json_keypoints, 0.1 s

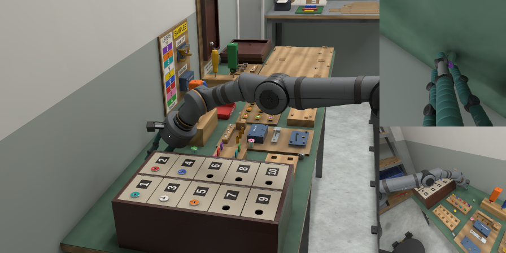R 892 -102 33, 60 -10 -79, -78 14 -61, 28. Base. Camera 315 1107 755, 31 -85 -41, -95 -32 -6
{"arm": {"points": [819.9, -90.8, 127.6, 911.0, -105.8, 47.4, 873.9, -98.9, 18.2]}, "base": [0.0, 0.0, 0.000]}

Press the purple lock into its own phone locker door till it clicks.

{"arm": {"points": [820.0, -92.8, 140.6, 910.9, -104.4, 59.8, 874.9, -99.1, 31.7]}}
